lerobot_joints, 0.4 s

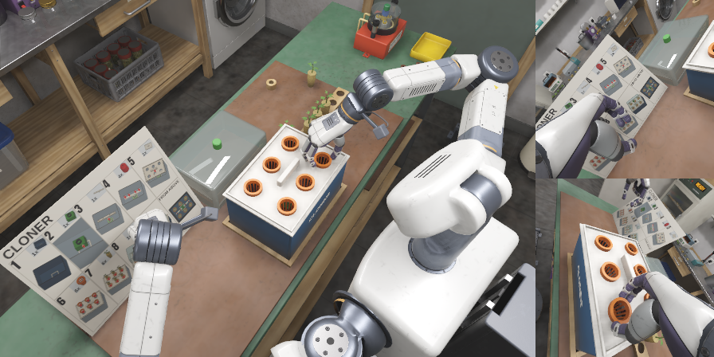R joints 114 67 -97 132 104 -58 7, 397 -148 182, 0 0 -100, 50 87 0, 41, tips 15 18 124, 24 74 125, 7 74 125, -11 43 56, -22 42 51. L joints 77 72 -49 124 82 -88 35, 469 289 218, -2 1 -100, -97 24 3, 28, tips 15 -25 125, 23 -69 125, 7 -68 125, -10 -40 66, -21 -39 59. Torso joints 643. Base. Camera 37 406 1022, 41 -40 -82, -71 -71 -1
{"right_j1.pos": 114.5, "right_j2.pos": 66.6, "right_j3.pos": -97.3, "right_j4.pos": 132.3, "right_j5.pos": 103.5, "right_j6.pos": -57.9, "right_j7.pos": 6.7, "right_grip.pos": 43, "right_thumb_x.pos": 15.3, "right_thumb_y.pos": 17.6, "right_thumb_z.pos": 124.3, "right_index_x.pos": 24.1, "right_index_y.pos": 73.7, "right_index_z.pos": 125.1, "right_middle_x.pos": 6.6, "right_middle_y.pos": 73.7, "right_middle_z.pos": 125.3, "right_ring_x.pos": -10.5, "right_ring_y.pos": 42.5, "right_ring_z.pos": 55.9, "right_little_x.pos": -22.0, "right_little_y.pos": 41.9, "right_little_z.pos": 51.0, "left_j1.pos": 77.3, "left_j2.pos": 71.9, "left_j3.pos": -48.8, "left_j4.pos": 123.5, "left_j5.pos": 81.7, "left_j6.pos": -87.7, "left_j7.pos": 35.0, "left_grip.pos": 30, "left_thumb_x.pos": 15.2, "left_thumb_y.pos": -24.8, "left_thumb_z.pos": 124.7, "left_index_x.pos": 23.4, "left_index_y.pos": -68.5, "left_index_z.pos": 125.0, "left_middle_x.pos": 6.7, "left_middle_y.pos": -68.2, "left_middle_z.pos": 125.2, "left_ring_x.pos": -9.8, "left_ring_y.pos": -40.3, "left_ring_z.pos": 65.9, "left_little_x.pos": -21.4, "left_little_y.pos": -39.4, "left_little_z.pos": 59.5, "t1.pos": 643.1, "forward.pos": 0.0, "left.pos": 0.0, "turn_left.pos": 0.0}

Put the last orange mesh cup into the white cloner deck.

{"right_j1.pos": 114.5, "right_j2.pos": 66.4, "right_j3.pos": -97.3, "right_j4.pos": 132.2, "right_j5.pos": 103.4, "right_j6.pos": -57.9, "right_j7.pos": 6.7, "right_grip.pos": 46, "right_thumb_x.pos": 15.2, "right_thumb_y.pos": 15.3, "right_thumb_z.pos": 124.4, "right_index_x.pos": 24.2, "right_index_y.pos": 75.8, "right_index_z.pos": 125.2, "right_middle_x.pos": 6.6, "right_middle_y.pos": 75.9, "right_middle_z.pos": 125.5, "right_ring_x.pos": -10.1, "right_ring_y.pos": 42.0, "right_ring_z.pos": 56.4, "right_little_x.pos": -21.4, "right_little_y.pos": 41.4, "right_little_z.pos": 51.3, "left_j1.pos": 77.3, "left_j2.pos": 71.9, "left_j3.pos": -48.8, "left_j4.pos": 123.5, "left_j5.pos": 81.7, "left_j6.pos": -87.7, "left_j7.pos": 35.0, "left_grip.pos": 29, "left_thumb_x.pos": 15.1, "left_thumb_y.pos": -25.0, "left_thumb_z.pos": 124.7, "left_index_x.pos": 23.4, "left_index_y.pos": -68.3, "left_index_z.pos": 125.0, "left_middle_x.pos": 6.6, "left_middle_y.pos": -68.9, "left_middle_z.pos": 125.2, "left_ring_x.pos": -9.8, "left_ring_y.pos": -40.4, "left_ring_z.pos": 65.5, "left_little_x.pos": -21.0, "left_little_y.pos": -39.4, "left_little_z.pos": 59.6, "t1.pos": 643.1, "forward.pos": 0.0, "left.pos": 0.1, "turn_left.pos": 0.0}
